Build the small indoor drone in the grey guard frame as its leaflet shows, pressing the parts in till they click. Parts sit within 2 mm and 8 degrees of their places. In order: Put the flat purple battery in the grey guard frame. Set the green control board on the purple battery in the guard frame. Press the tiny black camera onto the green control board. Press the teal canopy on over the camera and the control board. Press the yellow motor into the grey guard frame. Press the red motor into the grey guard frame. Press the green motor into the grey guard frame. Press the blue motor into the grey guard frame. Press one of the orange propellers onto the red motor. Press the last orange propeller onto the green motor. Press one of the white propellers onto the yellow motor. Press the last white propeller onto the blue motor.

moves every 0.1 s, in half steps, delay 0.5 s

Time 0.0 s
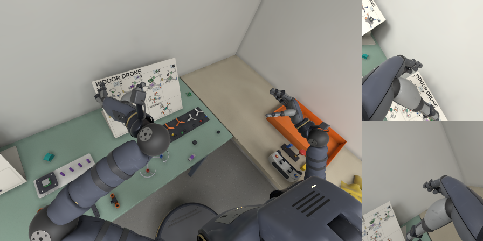C555 R623633372410525535523461589096t515488623i521606624m504606625r487607622l472604602e692694295 L475602343500520598598482504096t515512623i521394624m504394625r487393622l472396602e448632257

hold
R500496500 L500496500
R500482500e500482500 L500482500e500484500
R500466500e499466497 L500466500e500466500
R501454498e500454500 L501454498e500454500
R499448497e504450506 L501448498e501452503
R500448500e503452508 L500450500e501454503
R499456502e501456503 L499456502e500458500
R500460500e499460497 L500460500e500460500
R501458498e498458499 L501458498e500458500
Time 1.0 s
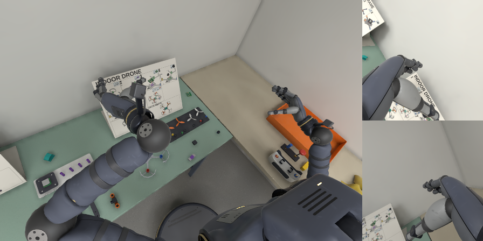C555 R623628372410525535523461589096t515488623i521606624m504606625r487607622l472604602e693690295 L475596344500520598598482504096t515512623i521394624m504394625r487393622l472396602e449628257

R501462498e497462496 L501462498e499460497
R500474500e495470491 L500474500e498466495
Re497486492
R500498500
hold
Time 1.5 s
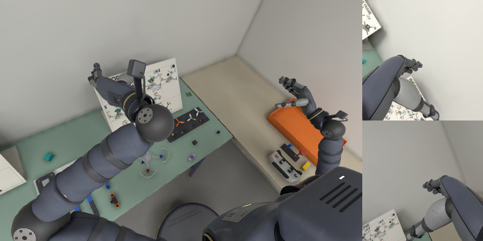C555 R623615372410525535523461589096t515488623i521606624m504606625r487607622l472604602e693678296 L475583344500520598598482504096t515512623i521394624m504394625r487393622l472396602e449616258

L500496500
hold
hold
Ri499500500m500491500r500498500
Ri497500500m500470494r500475500l501490505
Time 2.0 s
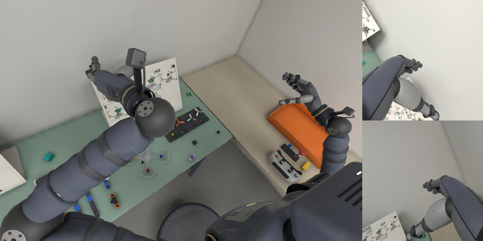C555 R623610372410525535523461589096t515488623i521606624m504606625r487607622l472604602e692672295 L475579343500520598598482504096t515512623i521394624m504394625r487393622l472396602e448609257

Ri495500500m501447474r501445484l504460505
Ri495500500m502448453r502440459l507437484
Rm502468456r503460446l506447458
Rr501485460l503474456
Rr501498482l501496471
hold
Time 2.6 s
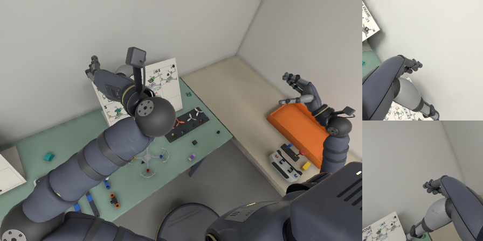C555 R623610372410525535523461589093t515488623i519606624m504587623r487593622l472599605e693672295 L475579343500520598598482504096t515512623i521394624m504394625r487393622l472396602e448609257

Rm500500499r500500498l500500496
Rl500500498
hold
hold
hold
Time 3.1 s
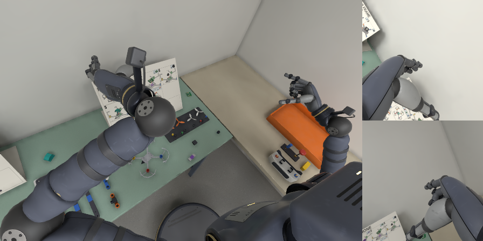C555 R623610372410525535523461589072t515488623i515605624m506544575r490540568l479539564e693672295 L475579343500520598598482504096t515512623i521394624m504394625r487393622l472396602e448609257

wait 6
R483504499500500496500t500504501i500491502
R467512500503498490500t500512501i500483499
R452518513503498484500t500511501i500484497
R442522530503496479500t500512499i500488491
R430526544505494476500t500510494i501488484
R423528550503494475500t500512487i501489486
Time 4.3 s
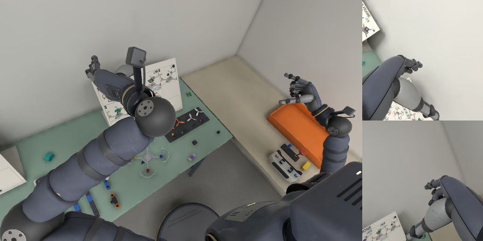C555 R622610372410526535523461589072t515488623i515605624m506544574r490540566l478539560e693672295 L475579343500520598598482504096t515512623i521394624m504394625r487393622l472396602e448609257

R425526537503496475500t500512484i501490491
R432522521503496479500t501511487i501490498e509416555
R436520509504496482500t501513493i501490500e497434552
R433520497503496479500i500495500e465488563
R424522483502494477500t501507500i500500499e436532574
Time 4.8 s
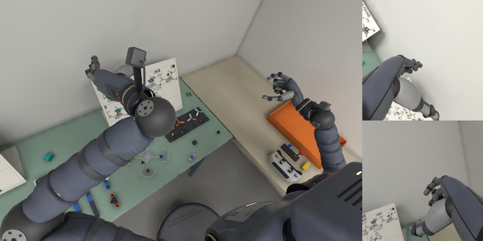C555 R607617379414540532512455588041t515506622i516580613m506544574r490540566l478539560e696662304 L475579343500520598598482504096t515512623i521394624m504394625r487393622l472396602e448609257

R415524468503490475500t500505498i501493497m500500499r500501499l501500499
R411526455502490472500t500497500i500498500m500499500r500501500l501500500
R412528443502490472500t500501500m500500501
R416528435502488472500t501502500i500500501m500500501r500500501
R422532436500488471500t501514495i502488494m500500498r500500498l500501498
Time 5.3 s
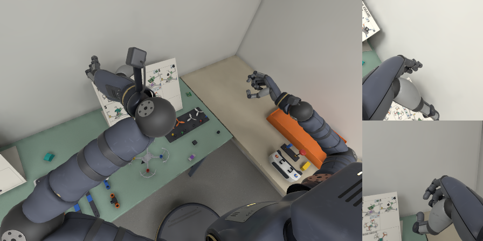C555 R588624382423556530499451587017t517524606i517567608m506544574r490540566l478539560e695647321 L475579343500520598598483504096t515512623i521394624m504394625r487393622l472396602e448609257

R424538437500488471500t500502500i500500501m500500499r500499500l500500499
R426544436500488471500m500501500
R430548438498486472500m500500501r500500501l500500501
R435556440498486472500t500498501m500500501e416502522
R442568446498486472500
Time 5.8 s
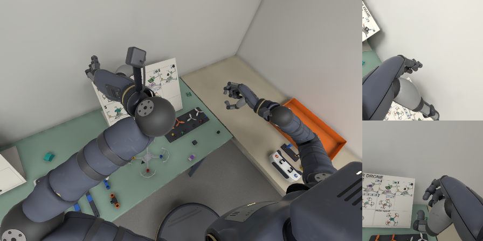C555 R566632368437574525478452585012t517527606i518565607m506543575r490540566l479539560e671655340 L475579343500520598598482504096t515512623i521394624m504394625r487393622l472396602e448609257

R452578453498486472500
R464588459497484474500
R479594465497484474500
R496598471494486475500e502522487
R509598476494486475500
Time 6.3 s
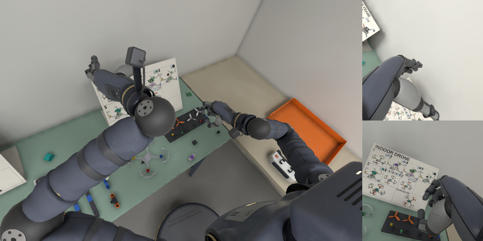C555 R546649350458589517454463581011t517528606i518565608m506543574r490540566l479539560e641657350 L475579343500520598598482504096t515512623i521394624m504394625r487393622l472396602e448609257

R520594476494484475500
R527584475493486477500e526530477
R526572477493488481500
R523556480494490484500
R516542485496492489500
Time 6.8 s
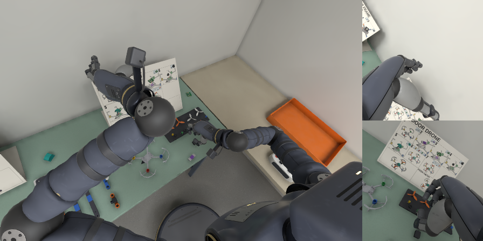C555 R542672341477597510438478575011t517529606i518565608m506543574r490540566l479539560e636662348 L475579343500520598598482504096t515512623i521394624m504394625r487393622l472396602e448609257

R508526493499496493500
R504510497499498497500
hold
R500500500
hold
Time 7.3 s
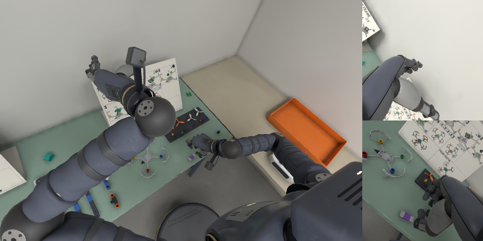C555 R549692335495600503427494568011t517529606i518565608m506543574r490540566l479539560e642668343 L475579343500520598598482504096t515512623i521394624m504394625r487393622l472396602e448609257

R501506498
R503516493
R505526489500502500500
R506534487
R506536487
R508530488
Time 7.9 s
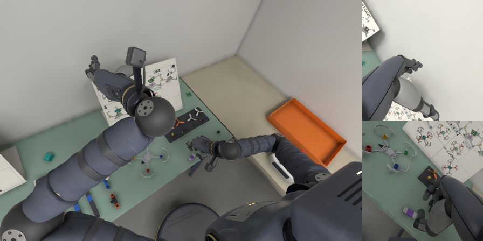C555 R549694335497600503425496567011t517529606i518565608m506543574r490540566l479539560e643669342 L475579343500520598598482504096t515512623i521394624m504394625r487393622l472396602e448609257

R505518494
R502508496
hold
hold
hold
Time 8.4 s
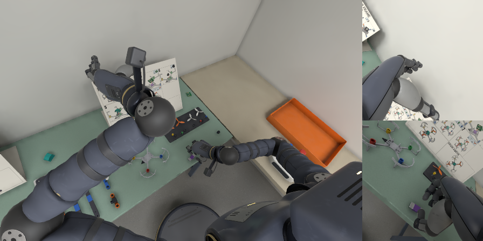C555 R551702332497600502426496567011t517529606i518565608m506543574r490540566l479539560e646673339 L475579343500520598598482504096t515512623i521394624m504394625r487393622l472396602e448609257

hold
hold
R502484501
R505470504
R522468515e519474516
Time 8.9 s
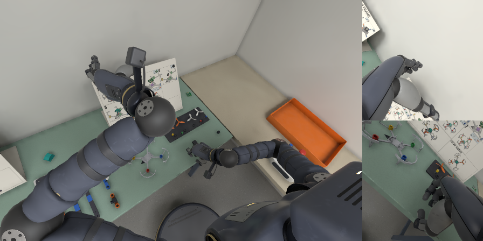C555 R551704331497600503426496567011t517529606i518565608m506543574r490540566l479539560e647674338 L475579343500520598598482504096t515512623i521394624m504394625r487393622l472396602e448609257

R542470529
R559468539
R566466543
R561468540
R550474535
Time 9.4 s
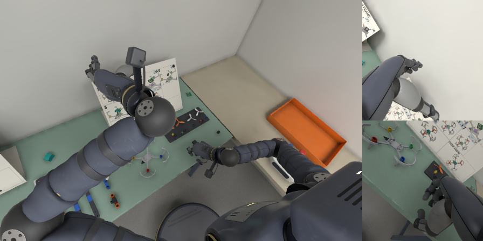C555 R552701331497600503426496567011t517529606i518565608m506543574r490540566l479539560e646673339 L475579343500520598598482504096t515512623i521394624m504394625r487393622l472396602e448609257

R536480526
R526486519
R515492511
hold
hold
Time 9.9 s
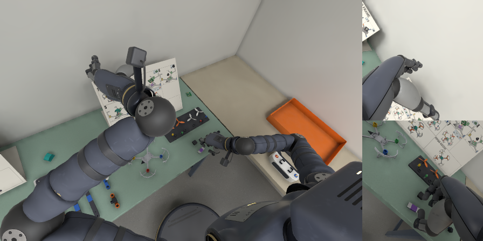C555 R566692341497600503426496567011t517529606i518565608m506543574r490540566l479539560e664662340 L475579344500520598598483504096t515512623i521394624m504394625r487393622l472396602e448609257

hold
R493512497
R488524492
R481534489500502500500
R477542489
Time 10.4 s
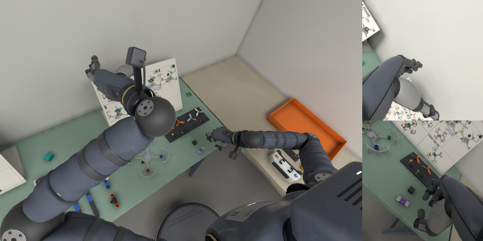C555 R572689345497600503426496567011t517529606i518565608m506543574r490540566l479539560e671656339 L475579343500520598598482504096t515512623i521394624m504394625r487393622l472396602e448609257

R475546488500502500500e475528497
R477542489
R482534491
R487524494
R493512497
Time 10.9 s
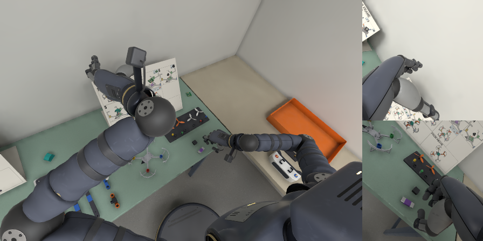C555 R569695344497600502427496568011t517529606i518565608m506543574r490540566l479539560e669660338 L475579343500520598598482504096t515512623i521394624m504394625r487393622l472396602e448609257

hold
hold
hold
R501510512
R500520522
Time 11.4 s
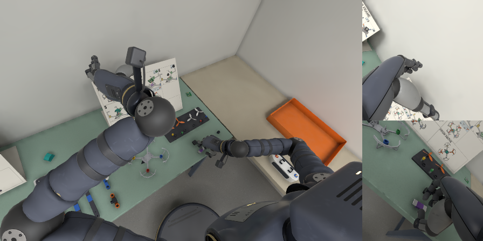C555 R564704341497600502427496568011t517529606i518565608m506543574r490540566l479539560e663666337 L475579343500520598598482504096t515512623i521394624m504394625r487393622l472396602e448609257

R499532526
R499538526501500498500
R499536515
R498530504
R499516497
R501504498
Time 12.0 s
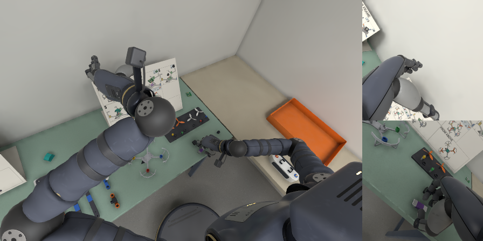C555 R564706344497600503427496568011t517529606i518565608m506543574r490540566l479539560e664667337 L475579343500520598598482504096t515512623i521394624m504394625r487393622l472396602e448609257

Ri500501500
hold
hold
R502498501
R502494501t501499501
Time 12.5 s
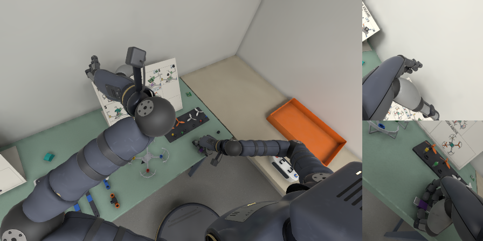C555 R563714347498600503427496568011t517529606i518565608m506543574r490540566l479539560e664668335 L475579343500520598598482504096t515512623i521394624m504394625r487393622l472396602e448609257

hold
Rt500499500
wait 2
Rt500505500i500495500
hold
Ri500495500 L500500500
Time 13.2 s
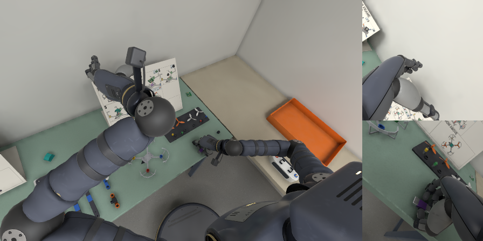C555 R564713347498600503427496568011t518528607i518566608m506543574r490540566l479539560e664668335 L475579344500520598598482504096t515512623i521394624m504394625r487393622l472396602e448609257

Ri501495500
Ri501495500
Rt500498499i500498499
Rt500501498i500498497m500500497r500500498l500500498
Ri500498498r500500497l501500497
Rt501505499i501496499m500500497
Rm500500497r500500497l501501497
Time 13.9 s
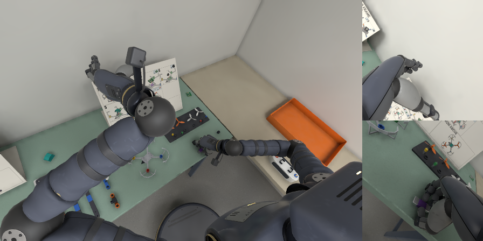C555 R564713347498600503427496568005t518532607i518561608m506543574r490540566l479539560e664668335 L475579344500520598598482504096t515512623i521394624m504394625r487393622l472396602e448609257

Rt500503499m500500497r500500497
Rm500500497l500500498
Rm500500497r500500497l500500498
R500492500
R500476500m500500497r500501498l500501498
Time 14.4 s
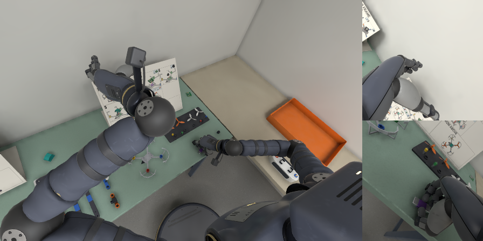C555 R564713347498600503427496568004t518532606i518559608m506543571r490540563l479539557e664668335 L475579344500520598598482504096t515512623i521394624m504394625r487393622l472396602e448609257

R490458497502498501500
R472448493503498504500e473490520
R450448489505498503500m500501499r500501499e446500525
R425456484507498503500e417512525
R407468480507498503500
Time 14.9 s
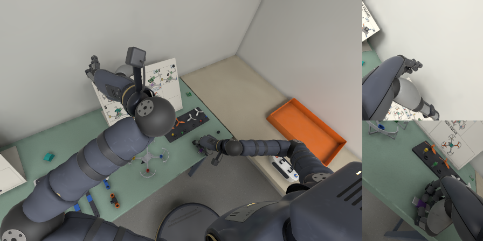C555 R564713347498600503427497568004t518533606i519559608m506544567r490540559l479540554e664668336 L475579344500520598598482504096t515512623i521394624m504394625r487393622l472396602e448609257

R399476479507496503500
R398484478507496503500
R398490478509498504500
R398496478509498504500e399506494
R398502478509498504500e403500489
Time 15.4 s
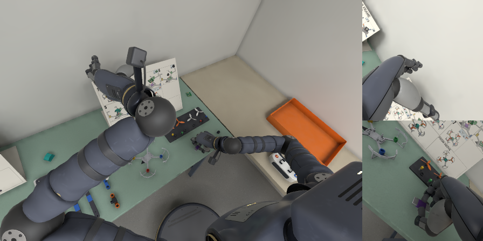C555 R553701345495600507426492567004t518533606i519559608m506544564r490541558l478541553e653668341 L475579343500520598598483504096t515512623i521394624m504394625r487393622l472396602e448609257

R399506480509498504500e408500483
R401510479507496503500e414500477
R410514479506496505500e424500473
R424518483506498505500e440500473
R443524489505498504500
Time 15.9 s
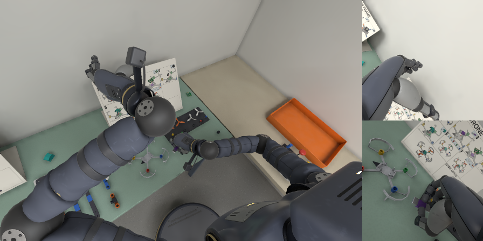C555 R526697340492599513424485564004t518533606i519559608m506544564r490542558l478541553e623672341 L475579343500520598598482504096t515512623i521394624m504394625r487393622l472396602e448609257

R466526493505498504500e475500488
R484520497e487494498
R496508500
R500502500500500500500
hold
